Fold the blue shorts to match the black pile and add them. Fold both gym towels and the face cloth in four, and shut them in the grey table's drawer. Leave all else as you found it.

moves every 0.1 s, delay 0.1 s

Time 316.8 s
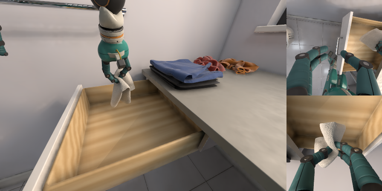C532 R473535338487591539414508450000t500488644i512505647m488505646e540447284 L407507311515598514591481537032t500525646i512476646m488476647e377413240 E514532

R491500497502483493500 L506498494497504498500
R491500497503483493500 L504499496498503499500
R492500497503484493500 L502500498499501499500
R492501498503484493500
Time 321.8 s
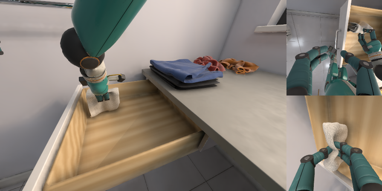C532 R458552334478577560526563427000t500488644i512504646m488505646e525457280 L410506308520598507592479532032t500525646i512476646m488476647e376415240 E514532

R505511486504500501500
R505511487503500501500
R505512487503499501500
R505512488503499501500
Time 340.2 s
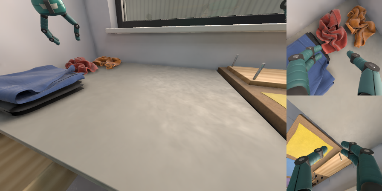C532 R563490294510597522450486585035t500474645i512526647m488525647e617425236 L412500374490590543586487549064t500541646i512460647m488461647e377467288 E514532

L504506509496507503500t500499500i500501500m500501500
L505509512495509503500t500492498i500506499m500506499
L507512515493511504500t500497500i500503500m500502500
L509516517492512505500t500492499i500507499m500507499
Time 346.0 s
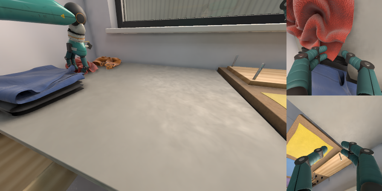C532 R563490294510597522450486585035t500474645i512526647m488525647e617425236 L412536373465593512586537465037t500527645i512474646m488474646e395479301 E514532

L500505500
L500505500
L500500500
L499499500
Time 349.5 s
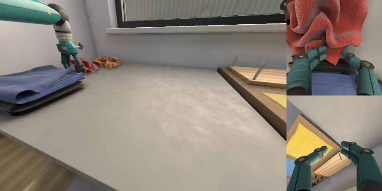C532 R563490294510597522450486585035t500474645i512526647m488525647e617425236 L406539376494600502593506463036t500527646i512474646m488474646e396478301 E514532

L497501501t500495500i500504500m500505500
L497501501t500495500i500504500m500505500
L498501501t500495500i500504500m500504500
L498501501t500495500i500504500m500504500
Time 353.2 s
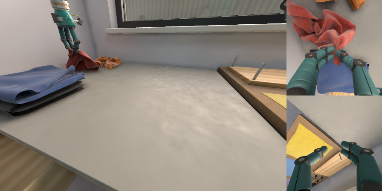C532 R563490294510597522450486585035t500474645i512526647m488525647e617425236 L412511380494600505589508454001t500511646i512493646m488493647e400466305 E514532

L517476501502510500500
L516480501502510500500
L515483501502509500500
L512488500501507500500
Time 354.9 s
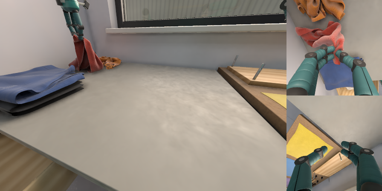C532 R563490294510597522450486585035t500474645i512526647m488525647e617425236 L422498381494599511578511438000t500511646i512493646m488493647e402460306 E514532

L506491499501500499500
L509485498502500498500
L513480497502500497500
L518476495503500496500m500525486
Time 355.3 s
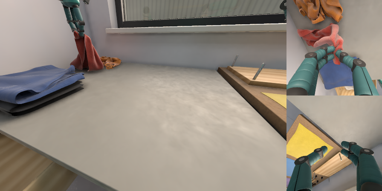C532 R563490294510597522450486585035t500474645i512526647m488525647e617425236 L425493380496599513578511439000t500511646i512493646m488493647e402459306 E514532

L521474494503500496500
L523473493503500496500e501488499
L525475493503499496500e501484499
L526478492502499496500e501485498
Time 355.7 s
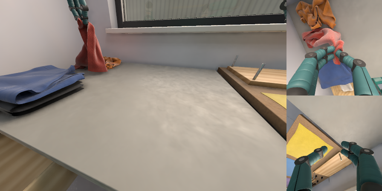C532 R563490294510597522450486585035t500474645i512526647m488525647e617425236 L434482378502598517579509439000t500511646i512493646m488494647e402455306 E514532

L528481490502499495500
L529482488502499495500
L530485487501499496500e503489500
L530488485500499496500
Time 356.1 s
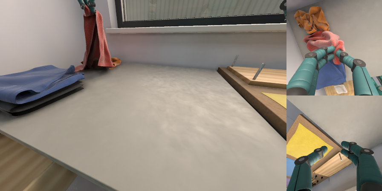C532 R563490294510597522450486585035t500474645i512526647m488525647e617425236 L447474373508598520581506441000t500511646i512493646m488494647e403450306 E514532

L529489483500499496500
L529490482500499496500
L529492481500499496500e503492500
L530494481500499496500e501491498
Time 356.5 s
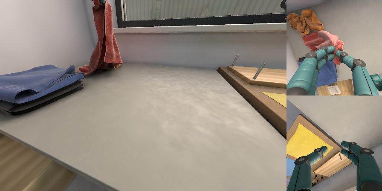C532 R563490294510597522450486585035t500474645i512526647m488525647e617425236 L460469366513597521582501443000t500511646i512493646m488494647e405447306 E514532

L530496481501498496500
L531499481501498496500
L531500481501498496500
L530500481501498496500
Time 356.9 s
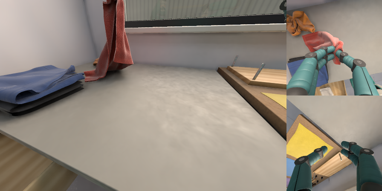C532 R563491294510597522450486585035t500474645i512526647m488525647e617425236 L473468357518596522583498445000t500511646i512494646m488494647e406445307 E514532

L529500482500499496500
L527499484500499497500
L523499486501498497500
L518500489
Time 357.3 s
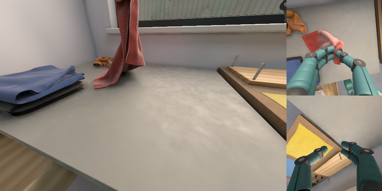C532 R563490294510597522450486585035t500474645i512526647m488525647e617425236 L485468350521595524584494447000t500511646i512494646m488494647e410446308 E514532

L512500493500499498500
L506500497
hold
hold
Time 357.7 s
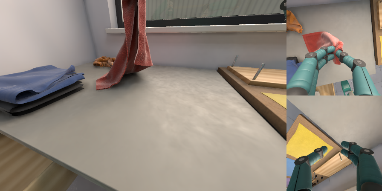C532 R563490294510597522450486585035t500474645i512526647m488525647e617425236 L489468347523594524585492448000t500511646i512494646m488494647e413446309 E514532

hold
hold
hold
hold
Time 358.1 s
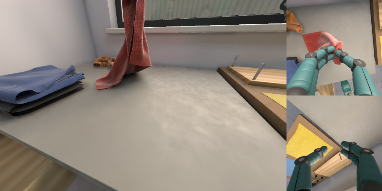C532 R563490294510597522450486585035t500474645i512526647m488525647e617425236 L489468347523594524585492448000t500511646i512494646m488494647e413446309 E514532

L500500499501500500500
hold
L500500500
hold
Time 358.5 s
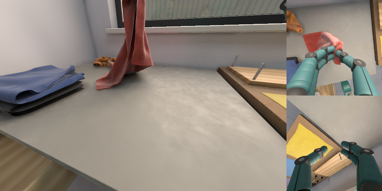C532 R563490294510597522450486585035t500474645i512526647m488525647e617425236 L489468347523594525585493448000t500511646i512494646m488494647e412446309 E514532

hold
hold
hold
hold
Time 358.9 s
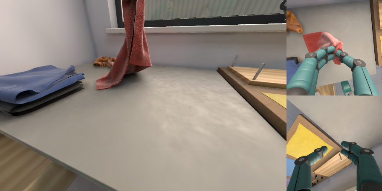C532 R563490294510597522450486585035t500474645i512526647m488525647e617425236 L489468347523594525585493448000t500511646i512494646m488494647e412446309 E514532

hold
hold
hold
hold
hold
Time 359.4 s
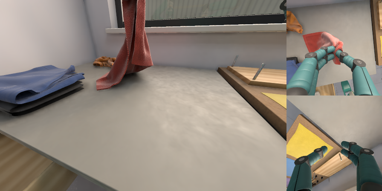C532 R563490294510597522450486585035t500474645i512526647m488525647e617425236 L489468347523594525585493448000t500511646i512494646m488494647e412446309 E514532

hold
hold
hold
R497500499500502501500t500497500i500503500m500504500 L502500500
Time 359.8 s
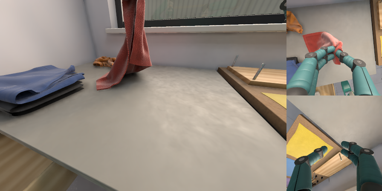C532 R563490294510597522450486585035t500474645i512526647m488525647e617425236 L489468347523594525585493448000t500511646i512494646m488494647e412446309 E514532

R494500499500505503500t500490500i500510500m500510500 L504500501
R490501499500507504500m500510500 L507500502500499499500
R487501499500509505500 L509499503
R483502498499512507500 L511499504501498498500
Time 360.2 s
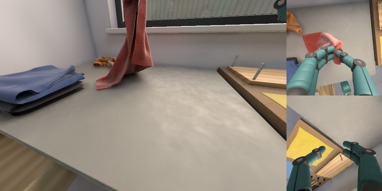C532 R561491293508597521456485588048t500467646i512532647m488532647e616425237 L491468347524594525585492448000t500511646i512494646m488494647e414446309 E514532

R480502498499514508500 L513500504501498498500
R478502499500514508500 L515501504501498498500
R477503500500515508500 L515500504501498498500
R477504501499515508500 L515500504501497498500
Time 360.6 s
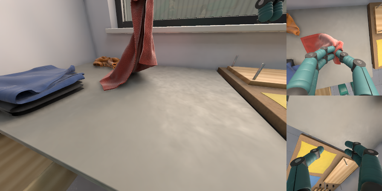C532 R552491293502598520475481595054t500464645i512535647m488535647e614424241 L497468349525593526586491450000t500511646i512494646m488494647e418446311 E514532

R477504503499515507500 L514500504501497498500
R476504504499515507500e488496514 L515500504501498498500
R475504505499515507500e487495514 L515499505501498498500
R475504506499515506500 L515500505500497498500
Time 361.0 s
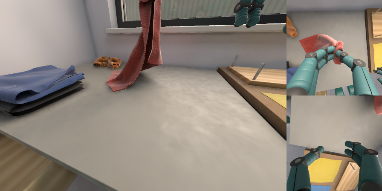C532 R542493293496598518499482598054t500464645i512535647m488535647e609423247 L503468351527592528588489453000t500511646i512494646m488494647e423446312 E514532

R475504506498516506500 L515500505500497498500
R474505508498516506500 L516500505501497498500
R473506509498516505500 L516499505501496498500
R473506510498516505500 L515500505501496498500
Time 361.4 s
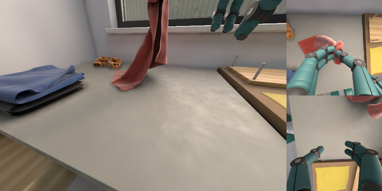C532 R531495296492598517524485596054t500464645i512535647m488535647e602423255 L510468353528591530589487457000t500511646i512494646m488494647e429446313 E514532

R473506511498515505500 L515500506501497497500
R473507512498515505500e477501518 L515500506501497497500
R473508513497516505500e476500517 L516500505501496498500
R473508513497516504500 L515500505501496498500
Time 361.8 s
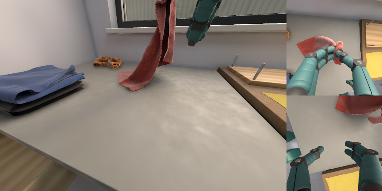C532 R519498301489598516547491588054t500464645i512535647m488535647e593423263 L517468356529590532591484461000t500511646i512494646m488494647e435446313 E514532

R472508514498516504500 L515500506500496498500
R472509515498516504500 L514500506500496498500
R473509515497516504500 L514500505501496498500
R476508514497514503500 L512500505501496498500
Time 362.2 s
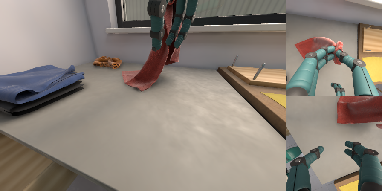C532 R507501307487598515567497574054t500464645i512535647m488535647e582425270 L523468358529589534593482467000t500511646i512494646m488494647e441445313 E514532

R480506513498511502500 L510499504500497498500
R485505510499508502500 L508499503500498499500
R489504507499506501500 L506500502500498499500
hold
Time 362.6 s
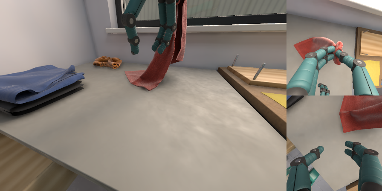C531 R503505314487598514579502561054t500464645i512535647m488535647e577428277 L533468362530588536593480470000t500511646i512494646m488494647e451445315 E514532

R498500501500501500500
R500500500
hold
hold
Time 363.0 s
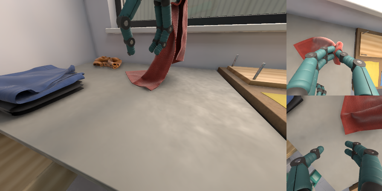C532 R497505313487598514581503559054t500464645i512535647m488535647e571428276 L528468360530588536594480472000t500511646i512494646m488494647e446445312 E514532

hold
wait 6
R500501503500499499500t500508500i500492500m500492500
R501503506501497497500t500504500i500497500m500497500e492499502
R501505510502496494500t500515497i500489498m500489498e488499503
